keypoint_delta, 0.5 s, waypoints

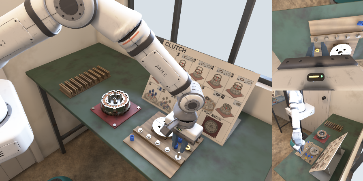R 151 592 442, 0 100 0, -73 0 69, 22. Camera 672, 0 62 78, 100 -1 0

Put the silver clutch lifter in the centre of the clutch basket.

R505505496503501498497500504
